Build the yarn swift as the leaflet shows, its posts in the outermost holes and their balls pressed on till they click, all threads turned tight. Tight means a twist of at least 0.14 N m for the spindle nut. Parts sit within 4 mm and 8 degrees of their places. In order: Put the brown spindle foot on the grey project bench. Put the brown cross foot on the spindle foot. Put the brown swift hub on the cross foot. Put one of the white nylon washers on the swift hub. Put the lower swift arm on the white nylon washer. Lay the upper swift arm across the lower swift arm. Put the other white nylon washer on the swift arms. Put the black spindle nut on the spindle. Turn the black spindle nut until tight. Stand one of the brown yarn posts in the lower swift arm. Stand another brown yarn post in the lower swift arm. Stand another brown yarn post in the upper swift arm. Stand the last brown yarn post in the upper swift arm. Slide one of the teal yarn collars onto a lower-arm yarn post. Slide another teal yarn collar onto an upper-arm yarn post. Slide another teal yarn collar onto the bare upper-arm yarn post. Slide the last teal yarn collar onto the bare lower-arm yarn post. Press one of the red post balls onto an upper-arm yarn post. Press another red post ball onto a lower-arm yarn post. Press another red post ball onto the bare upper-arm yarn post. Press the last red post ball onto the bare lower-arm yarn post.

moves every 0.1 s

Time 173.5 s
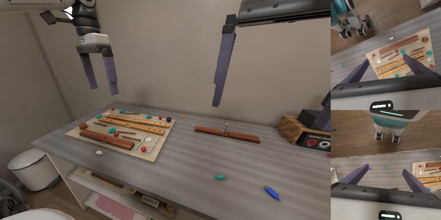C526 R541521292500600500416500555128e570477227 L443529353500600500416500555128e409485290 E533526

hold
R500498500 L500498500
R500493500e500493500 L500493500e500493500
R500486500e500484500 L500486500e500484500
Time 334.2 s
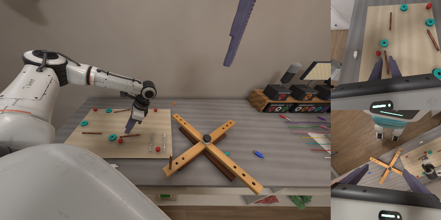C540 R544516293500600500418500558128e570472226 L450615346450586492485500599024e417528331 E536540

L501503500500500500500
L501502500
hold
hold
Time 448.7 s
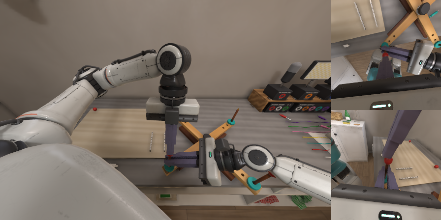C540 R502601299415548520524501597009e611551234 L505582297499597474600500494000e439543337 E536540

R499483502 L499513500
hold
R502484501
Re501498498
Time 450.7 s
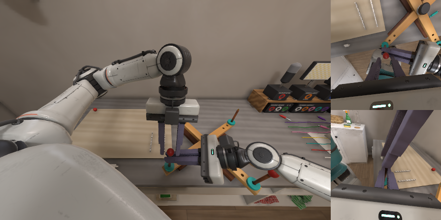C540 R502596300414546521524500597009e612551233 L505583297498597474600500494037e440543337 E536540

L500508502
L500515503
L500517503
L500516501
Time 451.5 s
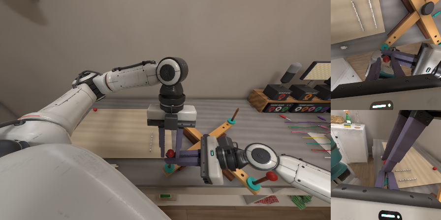C540 R502598300413545521524501597009e612552233 L505589298499596474600499494036e437546337 E536540

L499506500501500501500
hold
hold
hold
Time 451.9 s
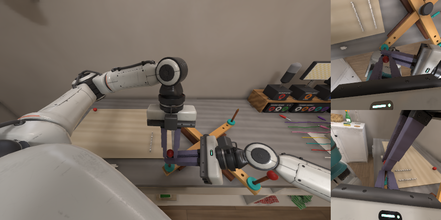C540 R502598300414547521524500597009e612550233 L505589298500597474600498494023e437546337 E536540

hold
hold
hold
R501497500 L500506500
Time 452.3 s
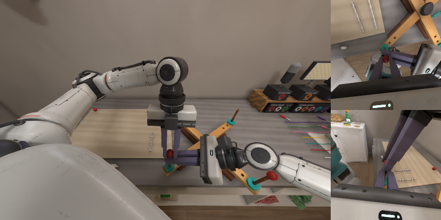C540 R502598300414547521524500597009e612550233 L505589298499597474600499494023e437546337 E536540

R501498500 L501505500
L500505500
L498505500
hold
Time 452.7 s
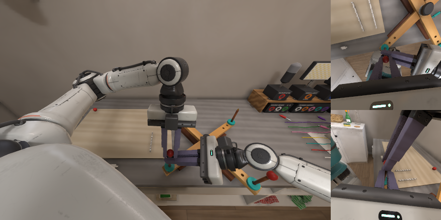C540 R502598300414546521524500597009e612551233 L505589298499597474600499494023e438546337 E536540

L499504500
R501498500 L500504500
hold
hold
R501496500 L500505500
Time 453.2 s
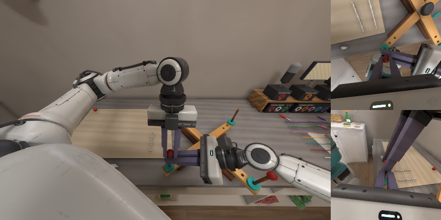C540 R502598300414546521524500597009e612551233 L506589298499597474600499494023e438546337 E536540

R499501500500500499526 L500506500500500501515
hold
hold
R500499501 L500503498
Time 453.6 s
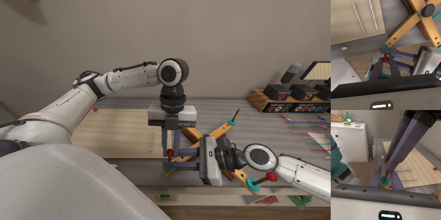C540 R501598299414547520524501597033e612551233 L505590299499597475600500494023e438546337 E536540

hold
hold
R499498503 L502501495
R507494500 L502491496
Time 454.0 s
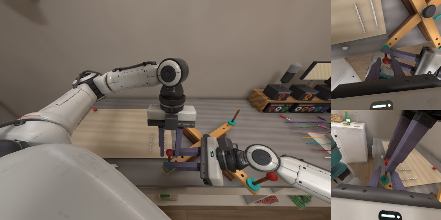C540 R502598299414547521524501597033e612551233 L505590299498597476600501495036e438546337 E536540

R516490499 L502482500
R526490498499501499500 L500487518501501500500e496484500
R530492500499504499500 L499497538503500500500e486484499
R527497515499509498500 L497507548503500499500e483494497
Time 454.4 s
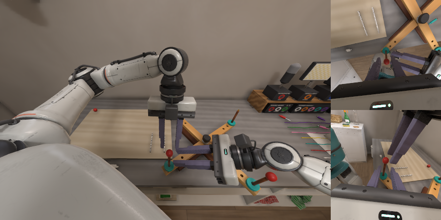C539 R512593299415547524527500596035e616548226 L505585307498597477600500494038e436541337 E536540

R522502532499513497500 L496514551503500499500
R518504544499514497500 L494518552504500500500
R515505548499514499500 L493519552505500500500
R512503551500512500500 L493517552505500500500
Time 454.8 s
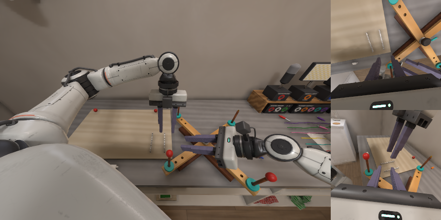C540 R521595317423550540546501589035e615545230 L503593329499598481600500494038e430544336 E536540

R509502551500511500500e485496525 L493517551505500500500
R507502551501510500500 L492517551505500499500e496503499
R506501552501509500500 L490516551504500499500e499500500
R505501551501508501500 L489516551505500500500e501501500
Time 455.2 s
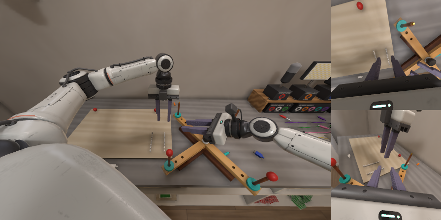C540 R524595340429549551558500581035e607545241 L499599352499599487600500494038e429544335 E536540

R504502550501508501500 L489517550505500500500e502503500
R504502549501508501500 L488517550505500499500e504502501
R503501545501507501500 L487516550505500499500
R502501535501505500500 L487516550504500500500
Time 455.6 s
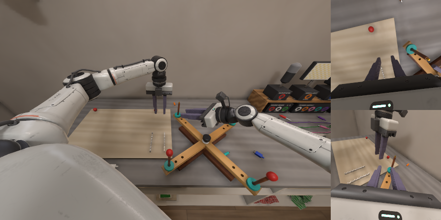C540 R525595358434548558566501575035e595549252 L494606371500600492600500494038e432545336 E536540

R501501525501503500500 L486517549504500500500
R500503514501502500500 L485516548505500500500
R498504506 L485515545505500500500
R499502502 L489512535504500500500
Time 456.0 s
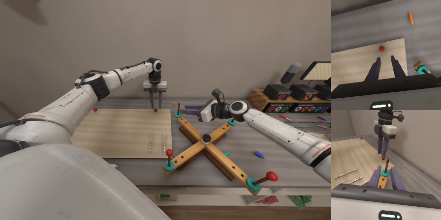C540 R525596368436547561569500573035e588551256 L486614395500600497600500494038e440547337 E536540

R499501501 L493509524
L497506512
L500505503
hold
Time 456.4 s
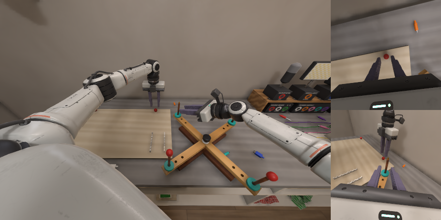C540 R525597368436547561569500572035e588552256 L483617401500600499600500494038e444548337 E536540

L501502499501500500500
hold
hold
hold
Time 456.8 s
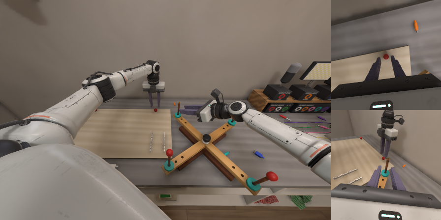C540 R525596368436547561569500572035e588552256 L484617401500600500600500494038e444548337 E536540

R496503505 L501508500500500499500
R491507511 L501516499
R488509514 L500520500
R488509514 L500519500
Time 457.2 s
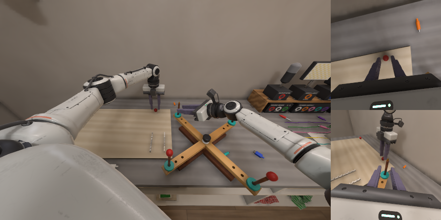C540 R522599372436547561569500573035e582554259 L484623400500600500600500494038e444550337 E536540

R490508512 L501514500
R492507508 L501510500
R495503504 L500505500
R499501502
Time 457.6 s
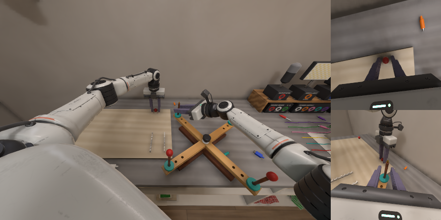C540 R518602376436547561569500573035e573556262 L484628400500600500600500494038e445553337 E536540

hold
R500500500500500500465 L500500500500500500462
hold
hold
